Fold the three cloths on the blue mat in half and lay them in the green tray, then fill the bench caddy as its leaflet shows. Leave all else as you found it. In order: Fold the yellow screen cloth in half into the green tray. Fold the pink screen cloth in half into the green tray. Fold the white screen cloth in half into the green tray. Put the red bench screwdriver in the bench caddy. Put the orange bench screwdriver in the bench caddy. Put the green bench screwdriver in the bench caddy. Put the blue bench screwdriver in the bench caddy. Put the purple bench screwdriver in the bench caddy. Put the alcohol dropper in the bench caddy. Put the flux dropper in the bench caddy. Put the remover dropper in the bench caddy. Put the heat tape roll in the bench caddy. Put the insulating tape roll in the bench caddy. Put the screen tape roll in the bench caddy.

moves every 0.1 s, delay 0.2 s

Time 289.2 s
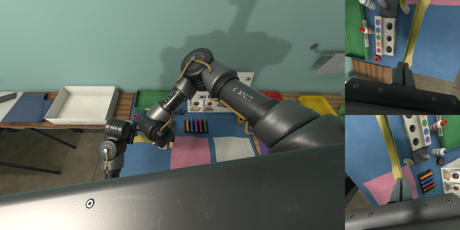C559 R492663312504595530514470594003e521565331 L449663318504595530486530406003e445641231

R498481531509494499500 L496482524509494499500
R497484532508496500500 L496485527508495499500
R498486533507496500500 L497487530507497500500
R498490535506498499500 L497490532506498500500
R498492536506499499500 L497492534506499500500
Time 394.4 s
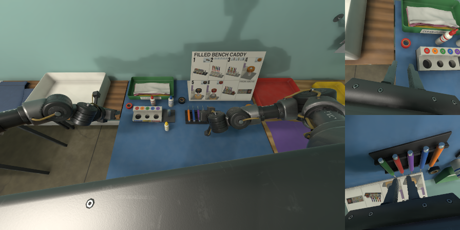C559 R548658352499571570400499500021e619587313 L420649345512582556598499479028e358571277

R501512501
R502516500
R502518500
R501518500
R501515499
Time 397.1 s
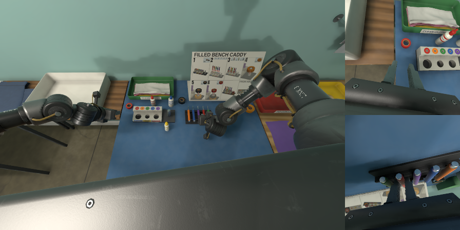C559 R549669352499571571400500498013e591569336 L420649345512582556598499479028e358571277

R492479500498504504500e528529478
R489481501497505505500e515539478
R485482502496507507500e497539485
R483485502495509509500e473508507
R482485502495512510500e459477527 L500500500
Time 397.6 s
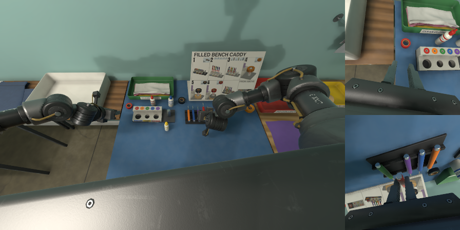C559 R545658352498574567400493505013e602583326 L420649345512582556598500479028e357570277

R480484503494513510500e461466529
R477484502493513511500e469470520
R476485501492513512500e479477513
R476484501493513513500e486482509
R476484500493513513500
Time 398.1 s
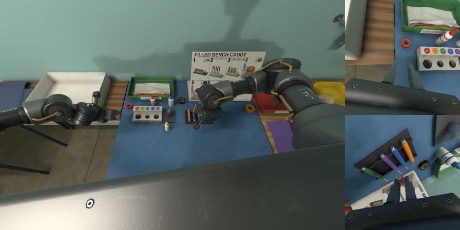C559 R535651352497580560407477527013e587571336 L421649344512582556598499479028e358570277

R475484500492512513500
R475484501492512513500
R475484501493512513500
R475484500493513513500
R475485501493513513500
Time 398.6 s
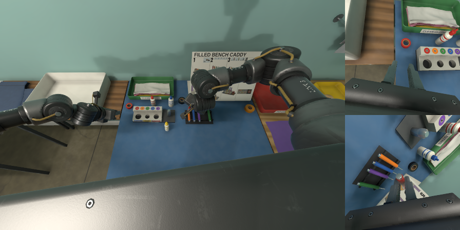C559 R524644353491586550420464548013e584566338 L421649344512582556598499479028e358570277

R474487501493513513500
R472491501493512512500
R470494501493512513500
R470496502493512513500
R470498502493513513500e491500502
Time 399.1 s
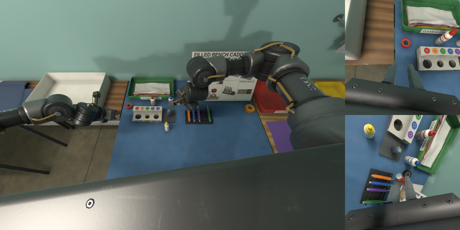C559 R509636353481589541446455571013e578564340 L421649344512582556598499479028e358570277

R469498502493513513500e488494503
R469497502493512513500e487497501
R468497502492512513500
R469498502492512513500
R469498503493513513500
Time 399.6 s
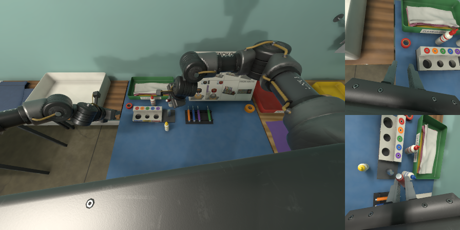C559 R493635354470588536474456586013e573565340 L421649345512582556598499479028e358570277

R469497503493513513500
R469497503493513513500
R469497503493512513500
R469497502493512513500
R470497503493513513500
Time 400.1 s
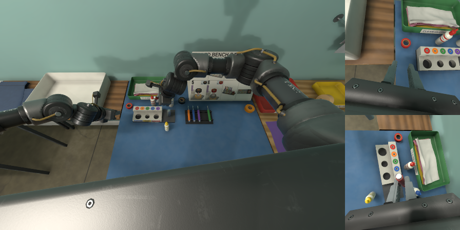C559 R477634356458585532504467594013e567571339 L421649344512582556598499479028e358570277

R470497503493513513500
R469497503493513513500e486512496
R468498503494512512500
R468501503494512512500
R467509503494512512500
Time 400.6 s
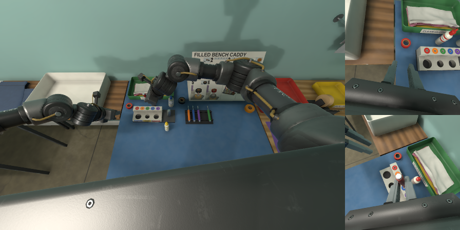C559 R462633357448579532528481594013e561577337 L421649344512582556598499479028e358570277

R467517503494511511500
R474521502496508508500
R483520502498505505500
R492514501499502503500
hold
